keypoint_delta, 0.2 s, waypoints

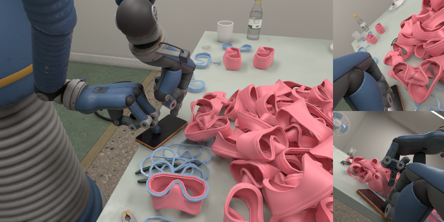R -52 513 691, 60 79 -11, 77 -62 -17, 0, tips 37 70 129, 31 82 200, 11 70 120, -18 65 107. L 9 449 698, -8 100 -2, -52 -6 -85, 0, tips 37 -69 129, 32 -76 198, 11 -70 120, -18 -65 106. Camera 537, -1 55 84, 100 2 0

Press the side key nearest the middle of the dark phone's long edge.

R479503495497502499497502499t500500500i501491497m500500500r500500500 L496517492503500500503500500t500499500i500499500m500500500r500500500
